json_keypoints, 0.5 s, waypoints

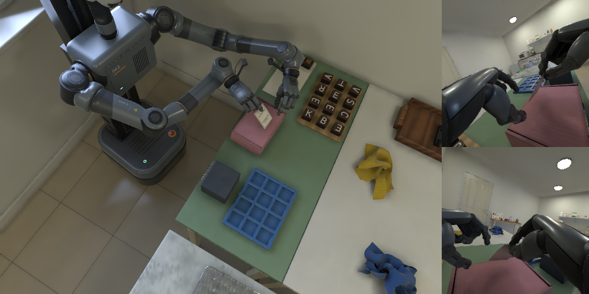R 609 194 154, 76 6 -65, 57 -54 62, 0, tips 18 41 123, 24 53 124, 6 45 67, -13 42 59. L 667 267 124, 12 -60 -79, -63 56 -53, 29, tips 17 -15 124, 26 -77 125, 6 -44 75, -13 -41 67. Base. Camera 847 -447 1197, -22 36 -91, 79 61 5
{"right": {"points": [517.4, 185.9, 231.5, 603.0, 199.1, 147.9, 614.5, 188.3, 160.3], "thumb": [17.6, 40.8, 123.0], "index": [24.0, 52.8, 123.9], "middle": [5.6, 44.5, 67.2], "ring": [-13.4, 41.9, 58.9]}, "left": {"points": [652.6, 339.7, 218.3, 652.0, 281.0, 110.9, 682.8, 253.7, 136.6], "thumb": [17.1, -15.1, 123.5], "index": [26.3, -76.8, 124.7], "middle": [5.6, -43.5, 75.1], "ring": [-13.1, -40.7, 66.7]}, "base": [0.0, 0.0, 0.000]}

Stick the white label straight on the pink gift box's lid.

{"right": {"points": [520.0, 196.6, 200.7, 605.7, 202.6, 116.3, 617.4, 193.7, 129.9], "thumb": [18.6, 43.8, 122.0], "index": [24.0, 48.9, 122.9], "middle": [5.6, 44.5, 67.3], "ring": [-13.6, 41.9, 58.9]}, "left": {"points": [660.3, 314.5, 215.0, 660.1, 256.3, 107.2, 690.9, 228.8, 133.0], "thumb": [17.1, -15.0, 123.5], "index": [26.1, -76.8, 124.5], "middle": [5.6, -43.7, 73.9], "ring": [-13.2, -40.7, 66.2]}}
